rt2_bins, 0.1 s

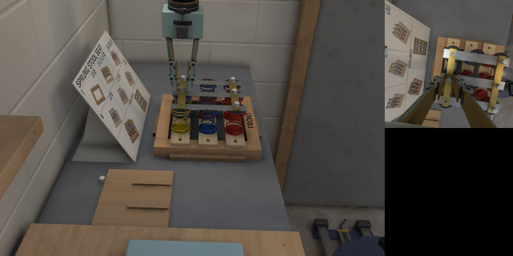R 761 -421 1022, 1 0 -100, -96 29 -1, 30. Base. Camera 1049 647 1575, -24 -80 -55, -96 28 2

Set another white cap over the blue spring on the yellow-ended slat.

0 128 128 131 128 128 128 212 128 128 128
